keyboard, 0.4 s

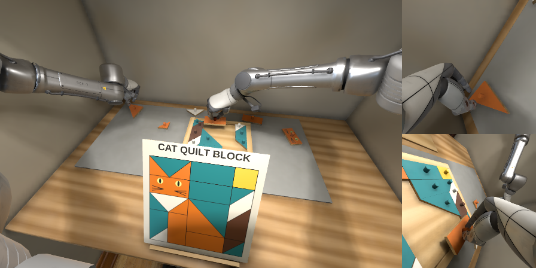R 61 459 552, -7 93 37, -98 0 -18, 1, tips 16 37 134, 17 61 136, 7 49 68, -11 46 60. L -351 480 702, -36 93 12, -33 0 -94, 11, tips 15 -31 134, 16 -70 136, 7 -47 80, -11 -43 71. Base. Camera 543, 0 71 70, 100 0 0

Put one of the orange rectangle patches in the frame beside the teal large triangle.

R> f5 s1 x1 L> d2 f6 s2 x1
